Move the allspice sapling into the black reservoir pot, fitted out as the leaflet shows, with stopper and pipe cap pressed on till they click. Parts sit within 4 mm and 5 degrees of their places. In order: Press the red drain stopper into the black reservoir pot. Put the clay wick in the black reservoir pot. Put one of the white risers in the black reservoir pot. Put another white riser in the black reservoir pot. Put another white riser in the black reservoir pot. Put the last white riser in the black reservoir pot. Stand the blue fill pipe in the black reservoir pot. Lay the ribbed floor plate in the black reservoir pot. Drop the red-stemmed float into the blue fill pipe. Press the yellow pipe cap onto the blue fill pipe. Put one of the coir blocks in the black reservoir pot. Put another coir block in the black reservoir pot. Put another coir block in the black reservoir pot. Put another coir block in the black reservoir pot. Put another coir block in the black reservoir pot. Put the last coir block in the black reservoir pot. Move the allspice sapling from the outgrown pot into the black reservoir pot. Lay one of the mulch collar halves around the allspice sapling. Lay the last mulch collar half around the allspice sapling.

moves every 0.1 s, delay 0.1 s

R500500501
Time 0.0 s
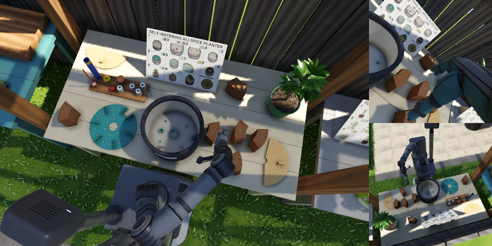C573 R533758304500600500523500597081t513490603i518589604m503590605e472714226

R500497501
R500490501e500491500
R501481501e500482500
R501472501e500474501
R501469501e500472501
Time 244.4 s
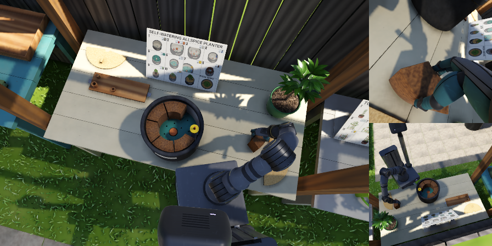C573 R595821328521597489414524544053t513508605i520573605m505573605e575709287

R499469501
R492451502500497500500
R483442504500494500500
R470443507499489500500
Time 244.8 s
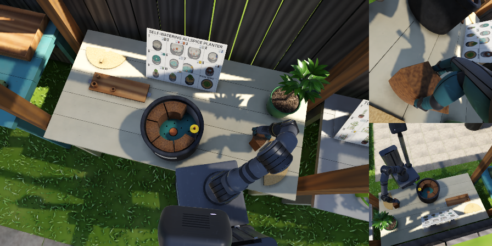C573 R593808328522597490413524542053t512508605i520573605m505573605e567702283

R458449510499485499500
R448457512499483499500
R443463514499481499500
R440466514499481500500
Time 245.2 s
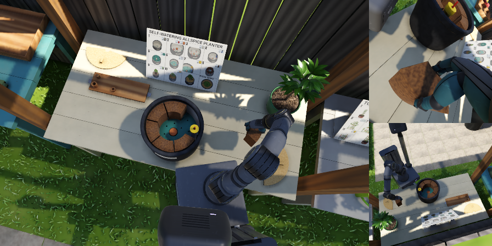C573 R578792332525597493407526526053t512508605i520573605m505573605e554696278

R439467514499481500500
R439467514500481500500
R439468514500481500500
R440468514500481500500
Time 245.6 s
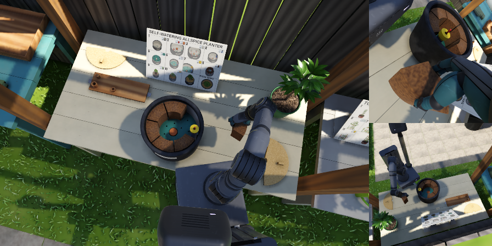C573 R557781336527596499404527505053t512508605i520573605m505573605e544693274

R440468514500481500500
R440468515500481500500
R440468514500480500500
R440468514500480500500
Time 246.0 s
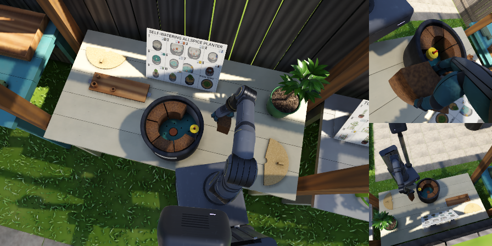C573 R537771341527596505405527484053t512508605i520573605m505573605e540693273

R440467514500481500500
R440467514500481500500
R441470514500482500500
R443483514500484500500
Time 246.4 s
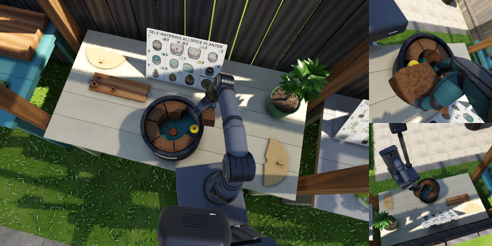C573 R517760345526596511411528463053t512508605i520573605m505573605e540694277

R448498513500488500500e507509531
R464514509
R480522505
R494518502
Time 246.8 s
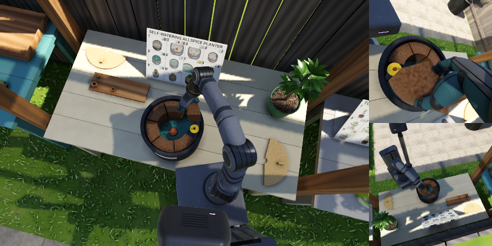C573 R503762348525596513416528454053t512508605i520573605m505573605e541696286

R499510500
hold
hold
hold
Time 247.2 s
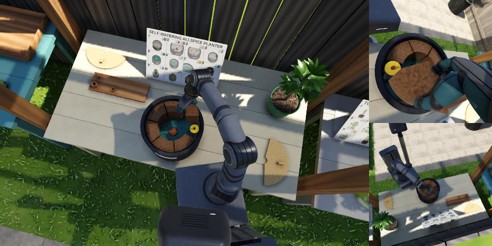C573 R503765348525596513416528454053t512508605i520573605m505573605e542696287

R501509500501499500500
R501520499501498500500
R501533499
R501542500
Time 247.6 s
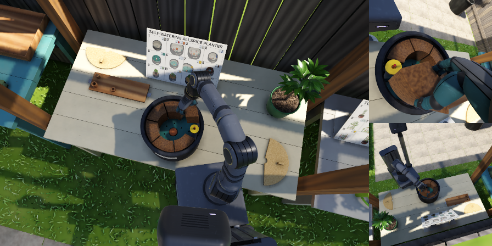C573 R503771348525596514417529453053t512508605i520573605m505573605e542697288

R501547500
R501549501500500500500
R501547500t504533492i498480498m500481496
R501544500
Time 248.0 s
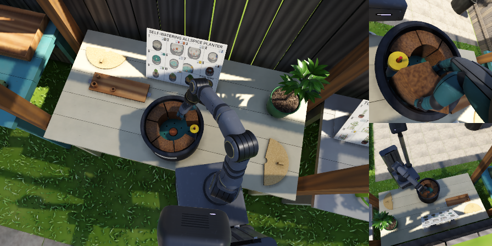C573 R503787348525596514417529453053t513508605i520573605m505573605e544700294

R501537500
R501530500
R501519501
hold
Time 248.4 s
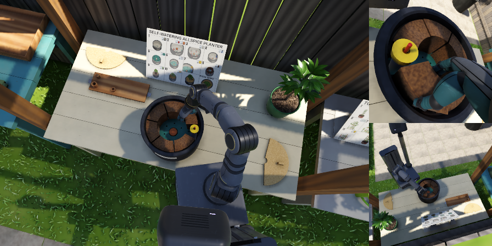C573 R503798348525596514417529453052t514508605i520573605m506573605e545703300

hold
Rt501533492
hold
hold
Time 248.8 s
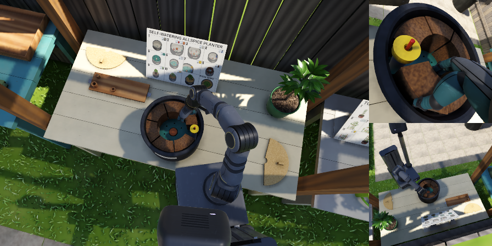C573 R503799348525596514417529453052t514508605i520573605m506573605e545704300

R501500500
R501502500
R501504500
R500506500
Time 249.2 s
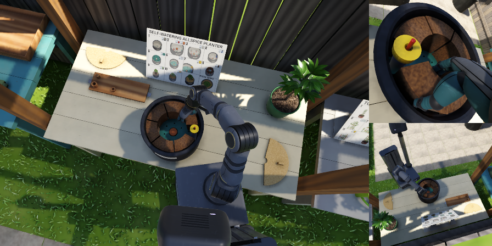C573 R503800348525596514417529453052t514508605i520573605m506573605e545704300

R500506500
R500506500
R501506500
R501506500
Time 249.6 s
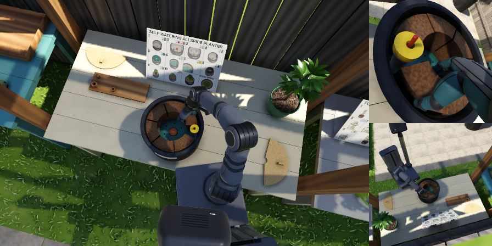C573 R503802348525596514417529453052t514508605i520573605m506573605e545705302

R500506500
R500506501
R500506500t500533492
R501506500
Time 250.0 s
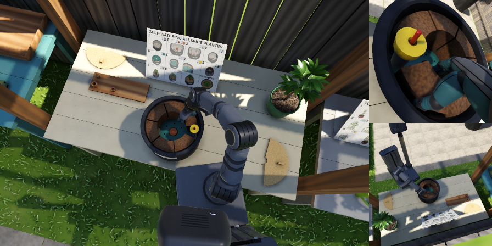C573 R503804348525596514417529453052t513508605i520573605m506573605e545706303

R501506500
R500505500
R500499500
hold
hold
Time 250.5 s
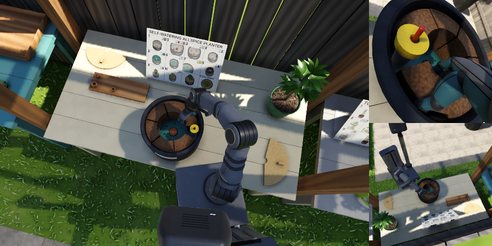C573 R503805348525596514417528453053t511508604i520573606m506573605e545706303

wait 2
Rt504534492
Rt503528495i499485498m500485497
R501500501t501511499i499494500m500494499
Rt499500500i500501500m500501500
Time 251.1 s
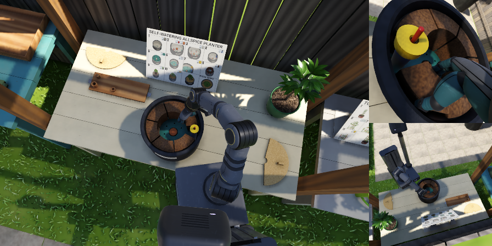C573 R503805348525596514417529453053t512508604i520573605m506573605e545706303

Rt499499500i500501500m500501500
Rt500499500i500502500m500502500
Rt500498500i500502500m500502500
Rt500496500i500503500m500503500
Rt499495500i500503500m500503500
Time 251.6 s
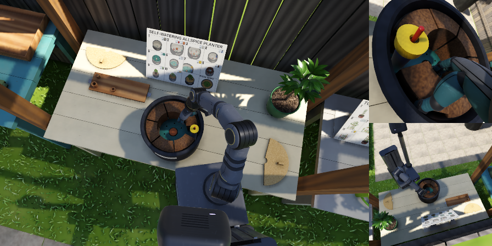C573 R503805348525596514417529453058t512506604i520576605m506576605e545706303

R501498500i500501500m500501500
R501488500t499494499i500499500m500499500
R501475500i500497500m500498500
R501459501t499493499i500497500
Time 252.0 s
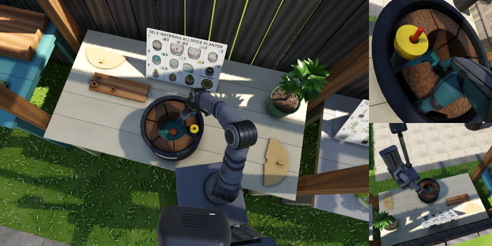C573 R503804348525596514417529453060t511505604i520577605m506577605e545705302

R502447501
R506443502499502497500
R512446501498505494500t501498500
R523459503497510489500t502502501
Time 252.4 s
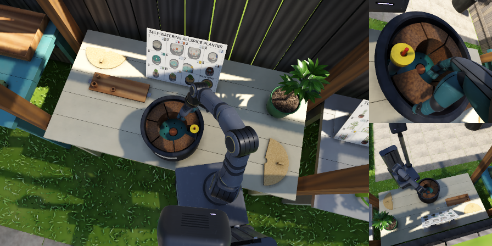C573 R504787349526595514417530454064t510499604i520575605m506576605e543700293

R534474505496515484500t502503501
R545493507495520479500t501504501i500501500
R551507509496523475500
R555515509498525472500
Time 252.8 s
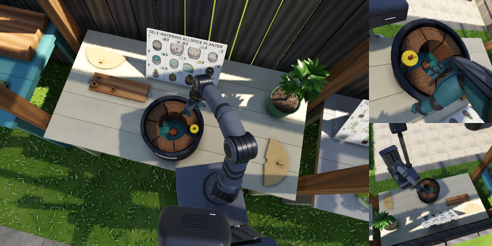C573 R516779350545589504416544467062t512502605i520575605m506576605e542699292

R557517509500525471500
R557517509503525471500
R557515510505525471500
R555514510507524471500
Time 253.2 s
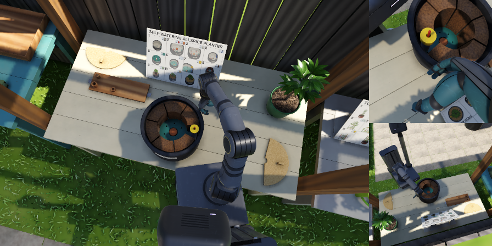C573 R535784353570571488428569490061t512503605i520576605m506576605e542701297

R555512511509524471500
R553511512512523471500
R552510512514522471500
R551508513517520471500
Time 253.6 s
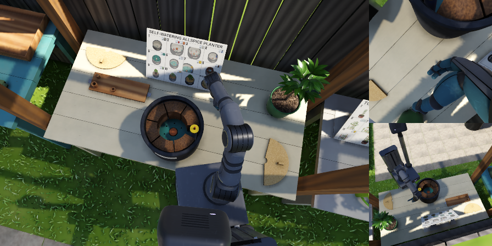C573 R554787356583547472455588515061t512503605i520576605m506576605e541704302

R550508514519519471500
R548506516521517472500
R546506517523515473500
R544505518525512474500
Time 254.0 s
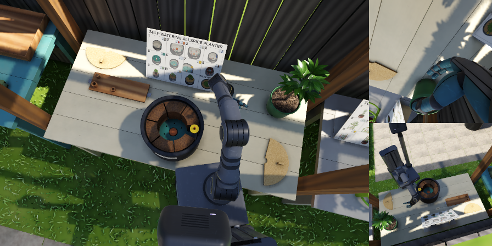C573 R570789360588527460491591541061t512503605i520576605m506576605e539708307

R542505519527510475500
R539504520529508476500
R537504522531505478500e494516515
R534503524533502479500e494516514
